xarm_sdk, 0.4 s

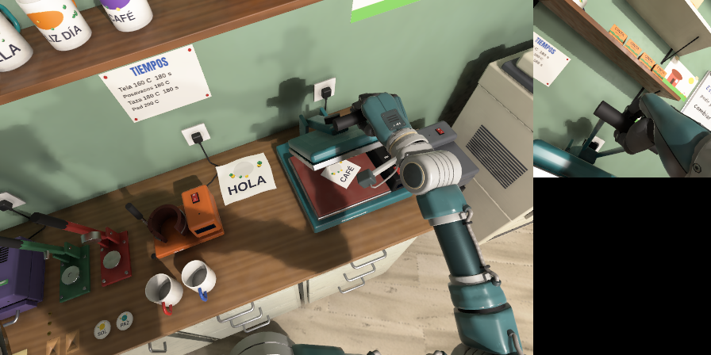R 472 -518 431, 72 0 -69, 69 0 72, 0, tips 16 36 122, 20 49 123, 4 49 123, -13 49 122, -28 57 110. Camera 79 -231 951, 52 -7 -85, -33 -94 -12
arm.set_servo_cartesian([472.1, -518.0, 430.6, 133.6, 0.0, 89.6])
arm.set_gripper_position(0)
arm.move_thumb(15.5, 35.8, 122.2)
arm.move_index(20.5, 48.6, 122.6)
arm.move_middle(4.2, 48.5, 122.9)
arm.move_ring(-12.7, 48.9, 121.5)
arm.move_little(-28.0, 57.0, 110.1)

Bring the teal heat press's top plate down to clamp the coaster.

arm.set_servo_cartesian([408.9, -518.6, 357.3, 122.4, -0.7, 89.7])
arm.move_thumb(17.2, 49.8, 117.3)
arm.move_index(20.5, 43.4, 120.6)
arm.move_middle(4.2, 48.3, 122.8)
arm.move_ring(-12.7, 48.8, 121.5)
arm.move_little(-26.3, 50.4, 108.2)
